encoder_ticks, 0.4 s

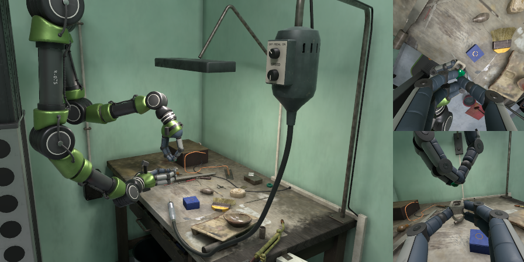R joints -22 -13 62 143 -51 -65, 463 -42 147, 98 17 8, 17 -98 -2, 16, tips 0 -17 145, 12 16 146, -12 16 146. L joints -32 3 102 14 -67 159, 466 -45 212, 0 -1 -100, 62 -78 1, 0, tips 0 7 144, 12 -9 146, -12 -4 145. Torso joints 762. Base. Camera 83 -1252 645, 36 90 -25, 93 -37 1
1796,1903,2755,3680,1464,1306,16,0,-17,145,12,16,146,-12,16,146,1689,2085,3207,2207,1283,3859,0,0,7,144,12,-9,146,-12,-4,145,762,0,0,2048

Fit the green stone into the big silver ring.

1795,1902,2755,3680,1464,1305,1,0,13,129,12,-11,132,-12,-7,135,1707,2095,3156,2236,1299,3865,0,0,3,143,12,-3,144,-12,-2,144,762,0,0,2048
